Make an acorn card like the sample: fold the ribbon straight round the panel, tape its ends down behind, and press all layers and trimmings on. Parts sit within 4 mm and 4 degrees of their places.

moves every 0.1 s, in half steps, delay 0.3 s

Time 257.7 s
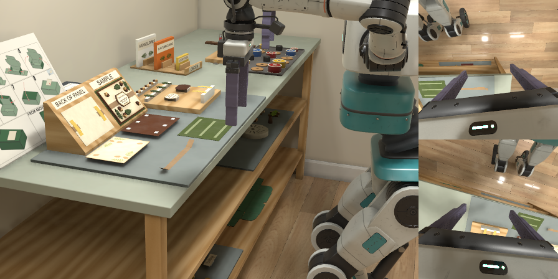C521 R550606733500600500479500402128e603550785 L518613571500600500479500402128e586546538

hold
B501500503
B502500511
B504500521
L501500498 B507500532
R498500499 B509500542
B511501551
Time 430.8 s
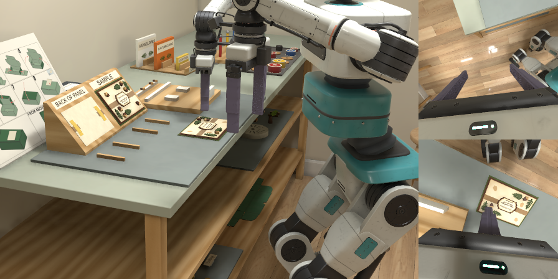C521 R499646688500600500485500401000e524568756 L523611553500600500544500590126e585565519

R452492594500604500500
R450490594500606500500
R451490592502606501500
R451490592503604499500
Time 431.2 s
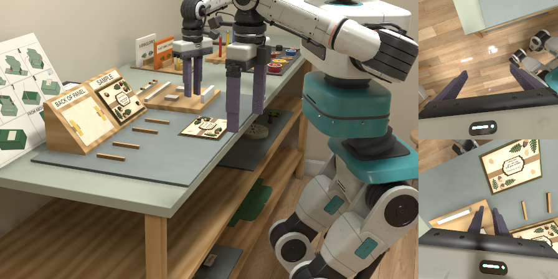C521 R489642707500600500421500439027e533566766 L522611554500600500544500590126e585565519

R451492592502604501500e514500511
R453492593502604501500e508498506
R451490592502604501500e502498501
R451490592502604501500e494498495
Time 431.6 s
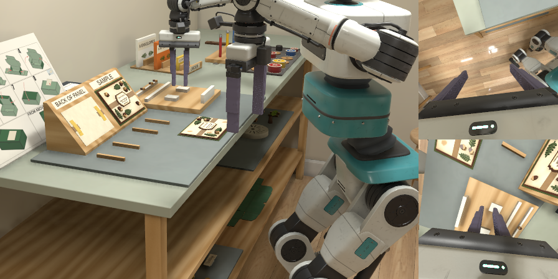C521 R478640728501600499401501515027e539568771 L522611554500600500544500590126e585565519

R451492592502606501500e487498489
R450490594502606501500e482494482
R451494592502602501500
R452510585502596501500
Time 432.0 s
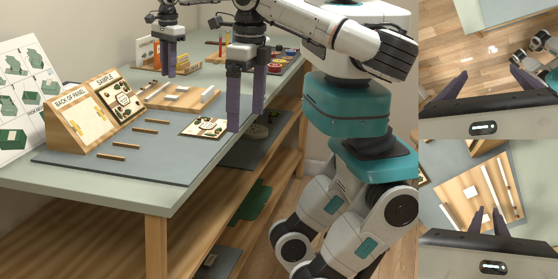C521 R467638748501600499442501582027e539568771 L522611554500600500544500590126e586565519

R460530574502586501500
R474542545502552501500
R489546514
R496530498
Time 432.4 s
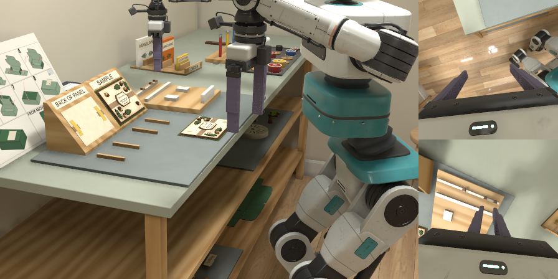C521 R457638768501600499515501599027e533568766 L523611554500600500544500590126e586565519

R499510497
hold
R500500500502500501500
hold
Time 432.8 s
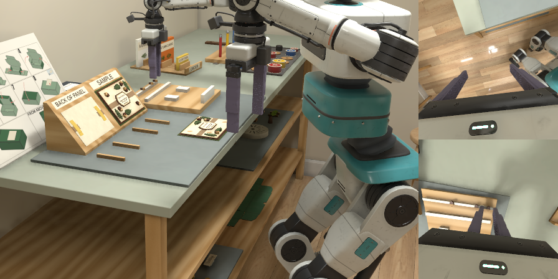C521 R455646771501600499529500596027e529573763 L522611554500600500544500590126e585565519

hold
R502510501
R502518501
R499516502
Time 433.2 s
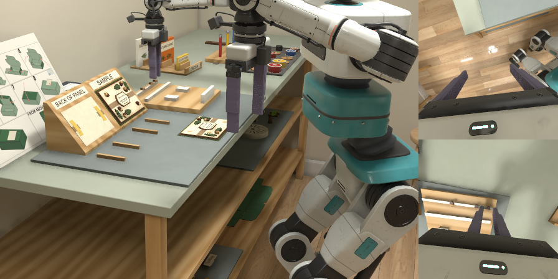C521 R455646771500600500529500596027e529573763 L522611554500600500544500590126e585565519

R498508499
hold
R500500500500502500481
hold
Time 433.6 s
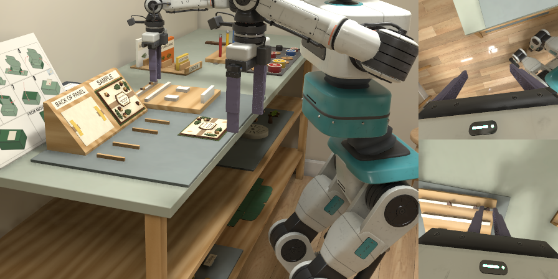C521 R455649772500600500529500596027e529574763 L522611554500600500544500590126e585565519

hold
hold
hold
hold
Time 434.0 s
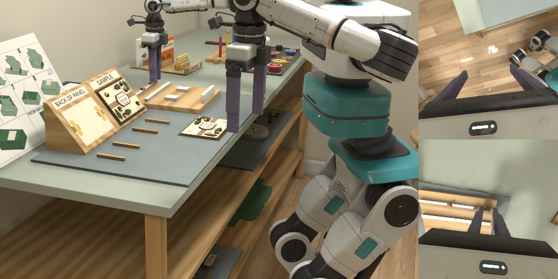C521 R455649772500600500530500595027e529574763 L522611554500600500544500590126e585565519

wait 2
R500476500
R505456494500498500500
R527460462500492500500
R547478432500486500500
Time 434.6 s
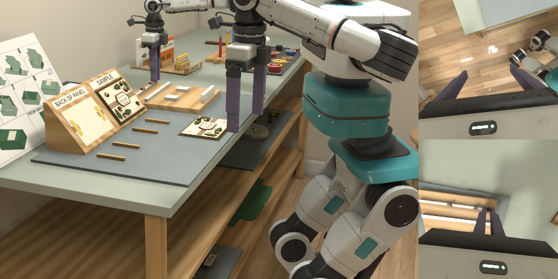C521 R455649772500600500530500595012e529574763 L522611554500600500544500590126e585565519

R561488412498484499500
R571496395498482499500e541492534
R579502383499478497500e535490524
R582506377499478497500
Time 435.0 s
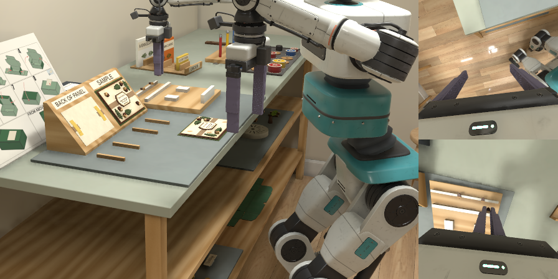C521 R460641764499600501524499597012e535570769 L522611554500600500544500590126e585565519

R582506377497478496500
R581504379496478498500
R581504379498478499500
R584506378499476497500e474480476
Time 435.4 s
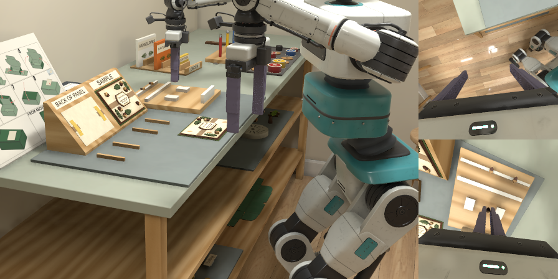C521 R476641740499600501509499600012e543568774 L523611554500600500544500590126e585565519

R584506378499476497500e462474464
R582504377499478497500e452474452
R581510379497478496500e447476441
R579516383496478498500
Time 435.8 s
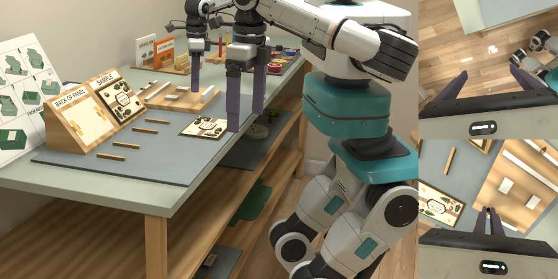C521 R494642714499600501492499600012e541566772 L522611554500600500544500590126e585565519

R563528406498482499500
R533542450
R511542483
R504524497
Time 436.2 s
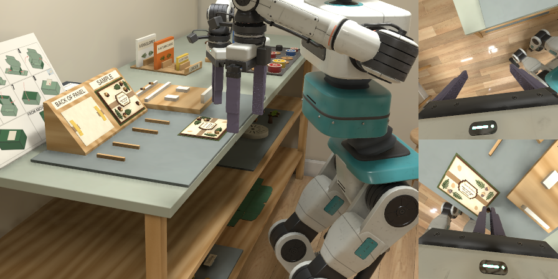C521 R511644688499600501476499597012e529560759 L522611554500600500544500590126e585565519

hold
hold
hold
R498512499
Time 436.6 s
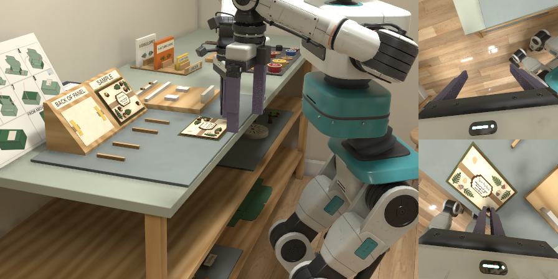C521 R516651682500600500472500596012e524562753 L522611554500600500544500590126e585565519

R498522499
R500520500
R500510500
hold
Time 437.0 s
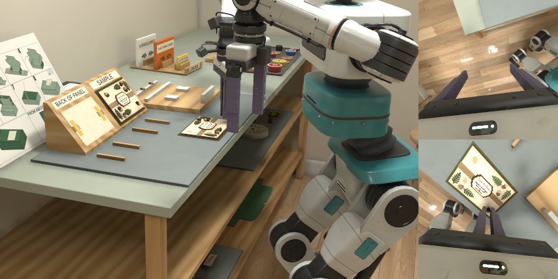C521 R516652681500600500472500596012e524563753 L523611554500600500544500590126e585565519

hold
R500500500500500500510
R500500500500500500505
hold
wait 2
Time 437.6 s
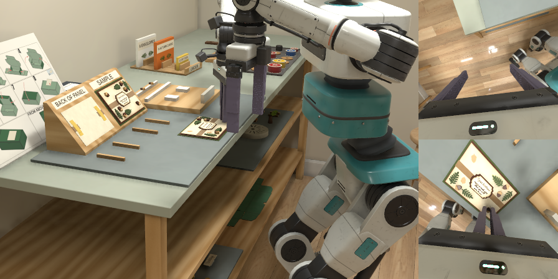C521 R516655681500600500472500596012e523564753 L522611554500600500544500590126e585565519

R500496500
R500490500
hold
R503496499500500500483
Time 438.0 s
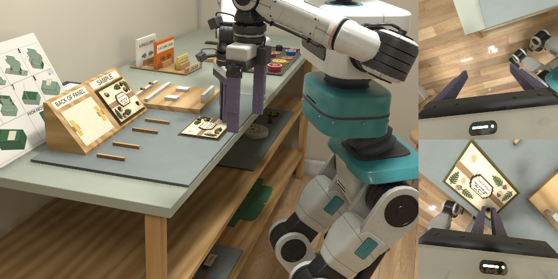C521 R516655681500600500472500596017e523564753 L522611554500600500544500590126e585565519

hold
hold
hold
R500502500
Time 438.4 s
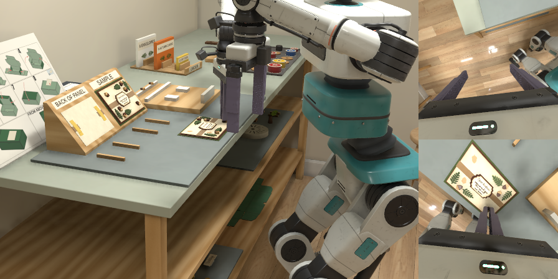C521 R516653681500600500472500596000e524564753 L522611554500600500544500590126e585565519

R500508500
R500516500
hold
hold
hold
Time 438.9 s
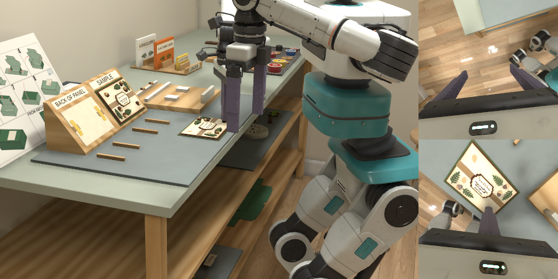C521 R516654681500600500472500596000e523564753 L522611554500600500544500590126e585565519

R499486502e504486500
R495462506500500500527
R471446537500508500500
R443448572500516500500
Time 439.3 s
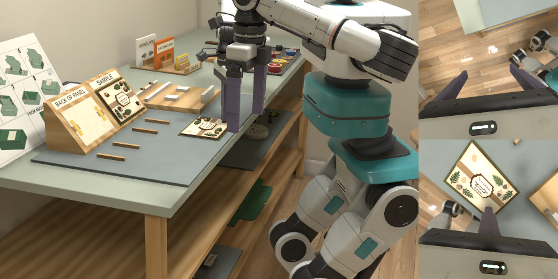C521 R516654681500600500472500596000e523564753 L523611554500600500544500590126e585565519

R425464595498520499500
R415478606500522500500
R414486612503522499500e540512542
R412488613503522499500e530512530
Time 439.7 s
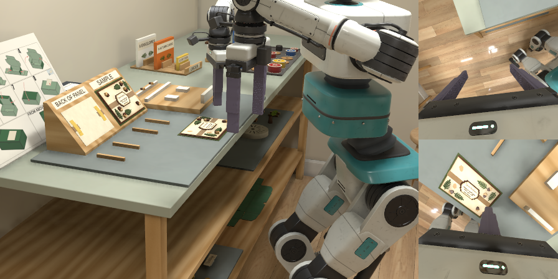C521 R507644692500600500480500598004e530561760 L523611554500600500544500590126e586565519

R412488613502524501500e520508519
R412490613502524501500
R410488612502522501500
R412488613502522501500
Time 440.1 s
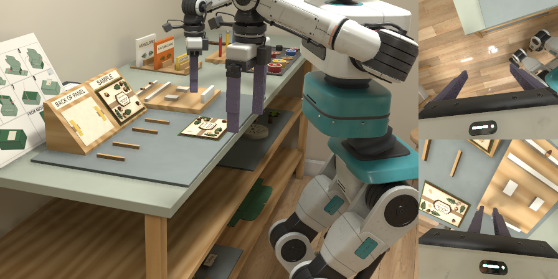C521 R489640716501600499497501600027e539565770 L523611554500600500544500590126e586565519

R410488612503524504500
R411492610504522502500
R419506598504520502500
R429520586504518502500
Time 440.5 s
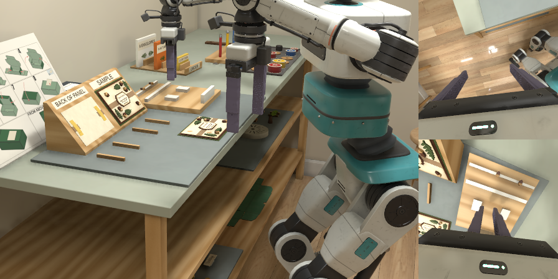C521 R470637741501600499514501599027e539567771 L522611554500600500544500590126e586565519

R452534557504512502500
R478546523
R494538504
R496516498501500503500
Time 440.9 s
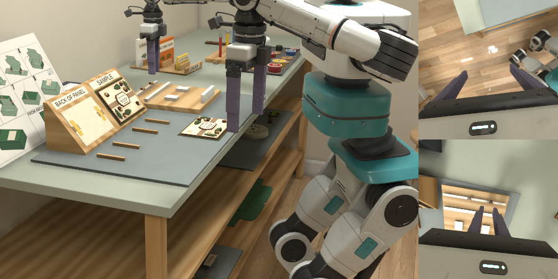C521 R454640761501600499529501596027e529569762 L522611554500600500544500590126e585565519

hold
hold
R500500500
hold
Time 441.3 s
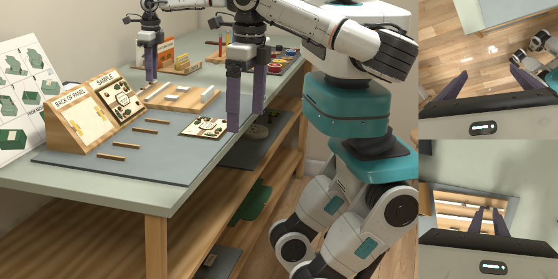C521 R452646763500600500530500596027e527573760 L522611554500600500544500590126e585565519

R500504500
R499512497
R499518497
R499514497
R498506499
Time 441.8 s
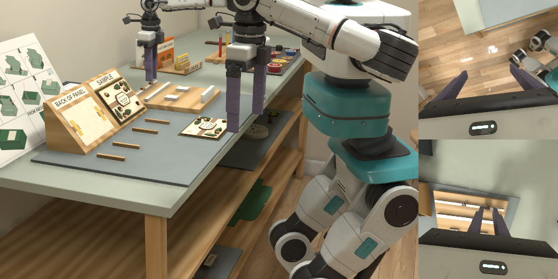C521 R452646763500600500530500596027e527573761 L522611554500600500544500590126e585565519

hold
R500500500500500500481
hold
hold
